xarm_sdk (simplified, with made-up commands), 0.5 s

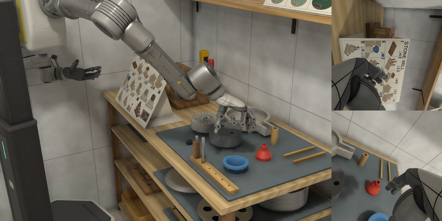R 373 -780 947, 0 1 -100, 81 -59 -1, 102, tips 9 -8 134, 26 110 135, 7 110 135, -11 43 71. L 294 62 1035, 20 -85 49, -84 11 53, 104, tips 9 10 133, 25 -112 135, 6 -113 135, -11 -113 131. Base. Camera -583 -1577 1520, 59 72 -37, 76 -65 -3
right.set_servo_cartesian([372.7, -780.1, 946.9, -179.6, -0.6, 53.6])
right.set_gripper_position(833)
right.move_thumb(9.1, -7.8, 133.7)
right.move_index(25.6, 110.1, 135.4)
right.move_middle(7.2, 110.0, 135.4)
right.move_ring(-10.5, 43.3, 71.4)
left.set_servo_cartesian([294.1, 61.5, 1035.2, 46.9, -43.8, 46.2])
left.set_gripper_position(850)
left.move_thumb(8.8, 10.0, 133.1)
left.move_index(24.9, -112.4, 134.9)
left.move_middle(6.5, -112.6, 135.3)
left.move_ring(-11.4, -113.2, 131.3)
base.move(0.0, 0.0, 0.0)

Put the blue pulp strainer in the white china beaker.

right.set_servo_cartesian([349.5, -821.7, 876.7, -180.2, 0.0, 45.4])
right.set_gripper_position(834)
right.move_thumb(9.4, -7.8, 133.7)
right.move_middle(7.1, 110.2, 135.4)
right.move_ring(-10.5, 43.3, 71.5)
left.set_servo_cartesian([294.5, 61.5, 1035.1, 46.8, -43.7, 46.2])
left.move_thumb(8.8, 9.9, 133.1)
left.move_index(24.9, -112.5, 134.8)
base.move(0.1, 0.0, 0.0)
